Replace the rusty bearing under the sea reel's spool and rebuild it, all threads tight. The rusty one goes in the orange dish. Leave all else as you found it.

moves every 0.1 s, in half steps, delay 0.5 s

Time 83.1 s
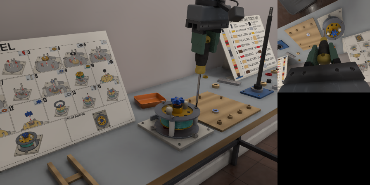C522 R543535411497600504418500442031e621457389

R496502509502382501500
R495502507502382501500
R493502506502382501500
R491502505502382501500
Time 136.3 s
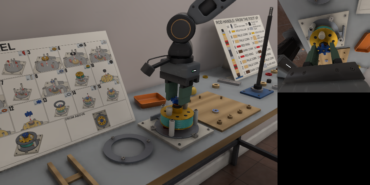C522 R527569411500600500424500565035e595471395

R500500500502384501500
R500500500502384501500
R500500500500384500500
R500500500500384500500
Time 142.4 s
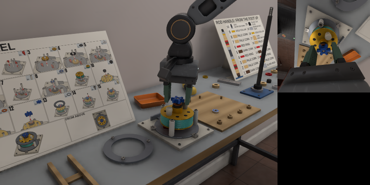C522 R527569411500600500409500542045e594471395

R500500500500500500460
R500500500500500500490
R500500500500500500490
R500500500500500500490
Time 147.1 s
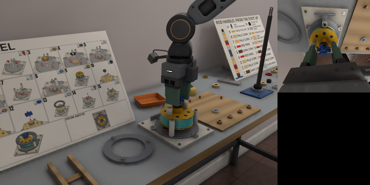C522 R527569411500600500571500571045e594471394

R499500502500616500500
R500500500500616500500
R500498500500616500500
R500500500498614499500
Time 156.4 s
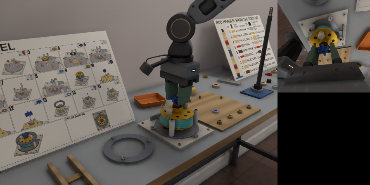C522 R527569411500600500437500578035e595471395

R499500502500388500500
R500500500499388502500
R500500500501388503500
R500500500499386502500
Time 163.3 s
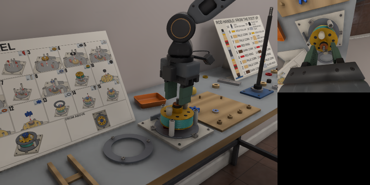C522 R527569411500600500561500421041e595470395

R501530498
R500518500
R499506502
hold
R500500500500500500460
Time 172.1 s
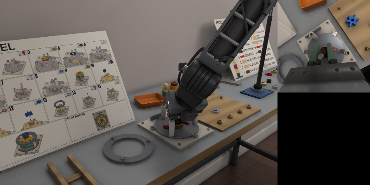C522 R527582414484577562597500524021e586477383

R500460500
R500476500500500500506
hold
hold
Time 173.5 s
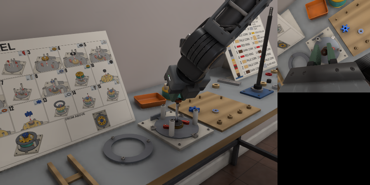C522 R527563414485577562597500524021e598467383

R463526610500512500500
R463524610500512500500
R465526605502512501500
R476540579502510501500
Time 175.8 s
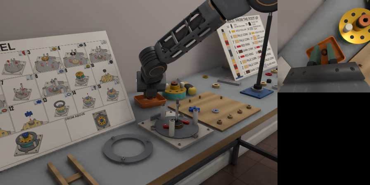C522 R510587464500577564600500501020e575500408

hold
hold
hold
hold
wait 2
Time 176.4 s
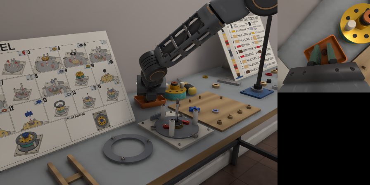C522 R511588464499577564600500501021e575500408

R502468501500502500500
R510442496500506500503
R549446477500516500500
R591470458500526500500
R615486446500530500500
R623494443498532499500
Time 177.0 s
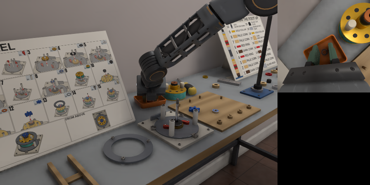C522 R511586464500577564600500500028e575499408

R624496441499532497500
R624498441501532498500
R623500443500532500500
R613502447498530499500
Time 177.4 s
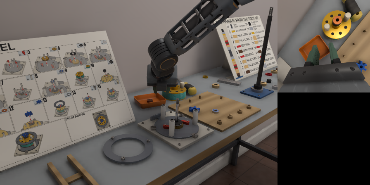C522 R527578456510577564599501484031e583484403

R578520463499524497500
R537538483501516498500
R513530495
R505510498
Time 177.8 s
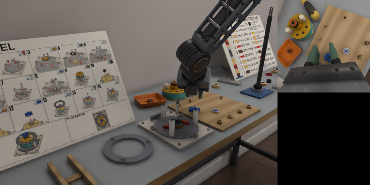C522 R551577445522576560594501465031e590475399

hold
hold
hold
hold
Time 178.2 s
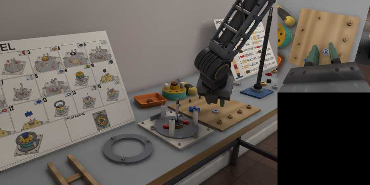C522 R564582439531576556587500451031e593472397

hold
R500510500
R500520500
R498520499
R500516500
R500510500
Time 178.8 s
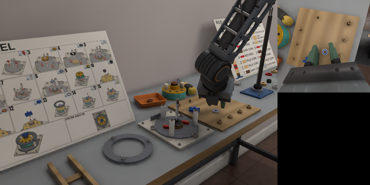C522 R565582438532576556587500451031e593473397

R500506500
hold
hold
R500500500500502500496
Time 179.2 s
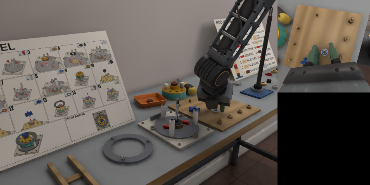C522 R565586438532576556587500451031e590475398

hold
hold
hold
hold
R500500500500500500496
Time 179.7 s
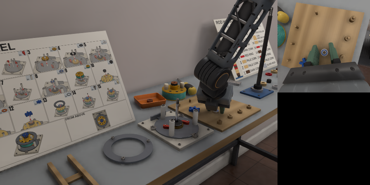C522 R565587438532576556587500451031e590476398

hold
R500500500500500500496
hold
hold
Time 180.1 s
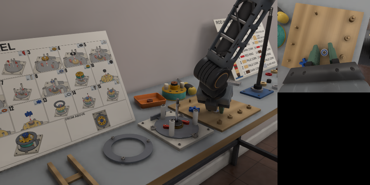C522 R565587438532576556587500450027e589476398

R500498500500500500496
hold
R500500500
hold
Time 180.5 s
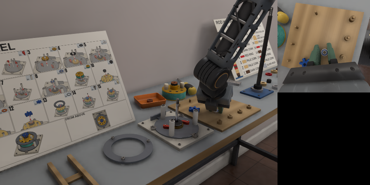C522 R565587438532576556587500450021e589476398

hold
R492472494500506500500
R478444484500514500500
R451434462498522499500
R422436442498528499500
R409438432500532500500
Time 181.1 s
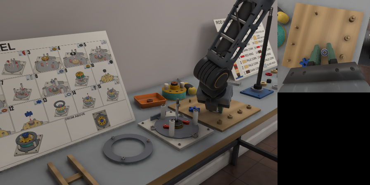C522 R565587438532576556587500450021e589476398

R408438429500534500500
R409438432500534500500
R416446437500532500500
R439478453498526499500
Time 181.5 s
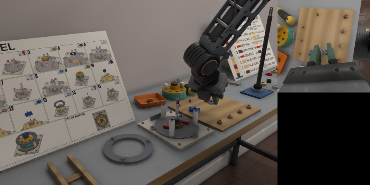C522 R554574431540577550578500437021e591474394

R466510473498518499500
R485516489500510500500
hold
R502502501
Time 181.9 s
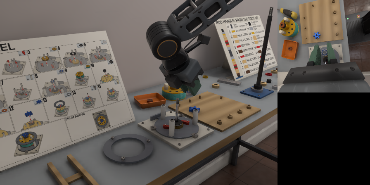C522 R534561416551577539560500420021e583481389

hold
hold
R500500500
hold
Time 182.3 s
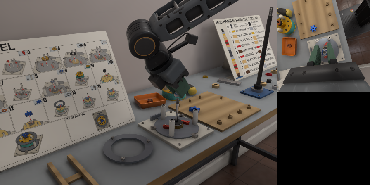C522 R530562412554577534553500415021e578487389

hold
R497506501
R497512503
R499512502
R500510500
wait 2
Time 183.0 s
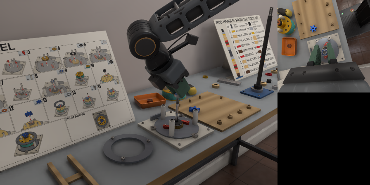C522 R530563412554577534553500415021e578487389

hold
R500516500
R500532500
R500540500
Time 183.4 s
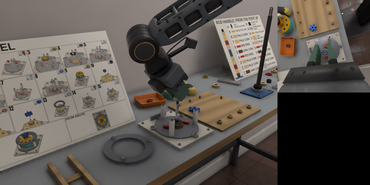C522 R529565412555577534553500415021e577488389

R500540500
R500542500
R500542500
R502540501
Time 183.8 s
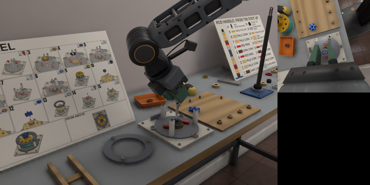C522 R529568412555577534553500415021e576490389

R501534503
R499520502
R500506500
hold
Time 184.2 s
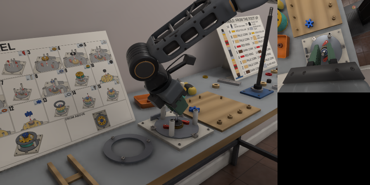C522 R529578412555577534553500415021e573494389

hold
R500502500500500500510
hold
hold
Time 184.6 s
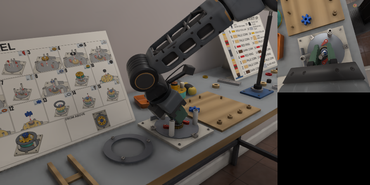C522 R529582412554577534553500415021e572497389

hold
hold
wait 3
R501470503
R501438503500500500510
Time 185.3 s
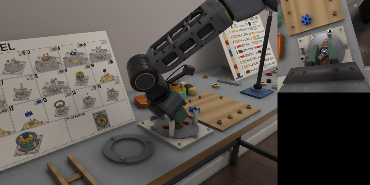C522 R529582412554577534553500415031e572497389

R502416505498504506500
R508418518494508510500
R525448560488512519500
R541482599485516526500
R543498622485518531500
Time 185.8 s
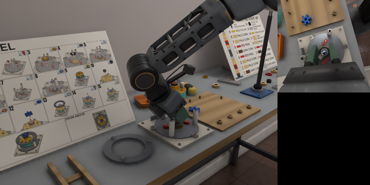C522 R529578413554577534553500415031e574493389

R535500625484518532500
R519500627486518533500
R503502629488520534500
R487502629489518532500
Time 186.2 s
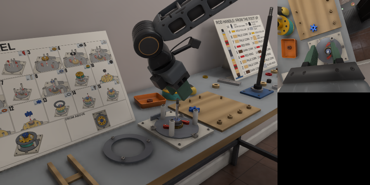C522 R532565418549583527549500413040e581484393

R477504627491518531500
R477522603493516532500
R481542572495514528500
R489552537498508516500
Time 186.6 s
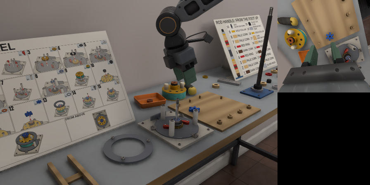C522 R539564449527596510534500406040e592478411

R495550511
R497530497
hold
hold
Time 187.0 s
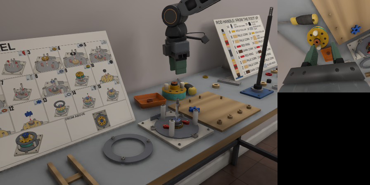C522 R536568474505600501521500402040e593486424

hold
R500500500
hold
hold
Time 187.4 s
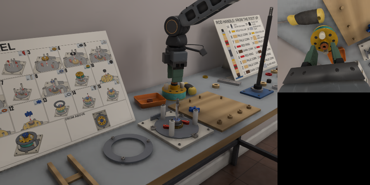C522 R535576476500600500519500402040e592489426

R500516500
R500530500
R500534500
R501530498
R501520498
R500508500
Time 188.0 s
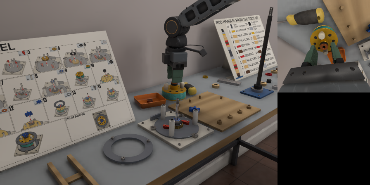C522 R535577476500600500519500402040e592490426

hold
hold
R500500500500500500460
hold
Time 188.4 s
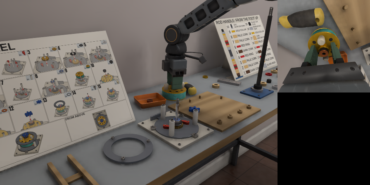C522 R535583476500600500519500402040e591493427

hold
hold
hold
hold
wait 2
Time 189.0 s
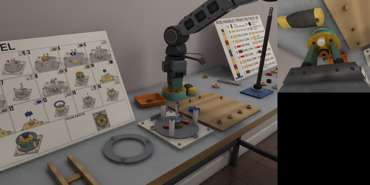C522 R535584476500600500519500402034e590493428

R500472496500496500500
R498446484500492500500
R494434448500486500500
R491440412500480500500
R489448391500478500500
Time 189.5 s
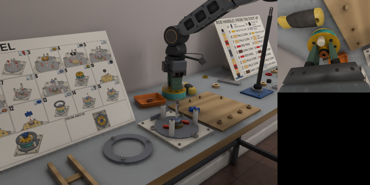C522 R535584476500600500519500402029e590493428

R487454386498480499500
R487458384498480499500
R488458382500478500500
R488458382500478500500
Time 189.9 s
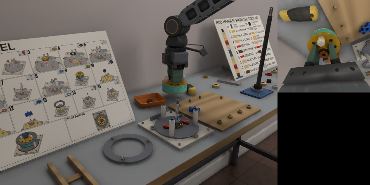C522 R533572466500600500529500404029e593483420

R487458384498480499500
R489460387498480499500
R489466396500480500500
R491492427500484500500
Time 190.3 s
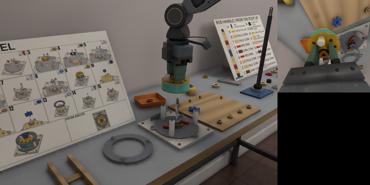C522 R531562440500600501544501410029e597472406

R495518461498490499500
R497520486
hold
hold
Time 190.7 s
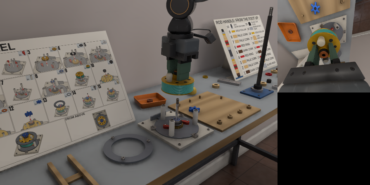C522 R528555419500600500556500417029e600467397

hold
hold
hold
hold
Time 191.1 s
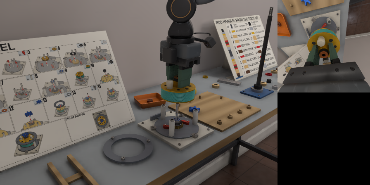C522 R527557411501600500561500421029e599467393

R502508501
R503518499500498500500
R501530498
R500538500
R502538501
R500532500
R500522500
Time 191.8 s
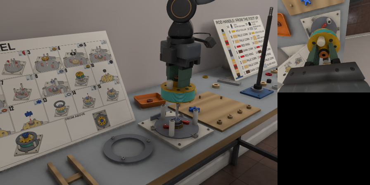C522 R527558411500600500561500421029e599467394

R500514500
hold
hold
hold
